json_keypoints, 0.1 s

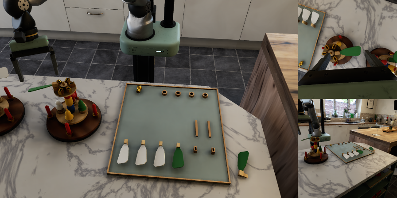R 667 -264 1122, 32 13 -94, 40 -92 1, 102. Base. Camera 1302 162 1699, -69 -6 -72, -9 100 0
{"arm": {"points": [629.1, -280.1, 1234.5, 642.8, -208.4, 1121.5, 691.4, -320.0, 1122.1]}, "base": [0.0, 0.0, 0.000]}

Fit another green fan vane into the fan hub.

{"arm": {"points": [629.1, -280.2, 1234.3, 642.8, -208.4, 1121.3, 691.5, -320.0, 1121.9]}, "base": [-1.2, 3.9, 0.000]}
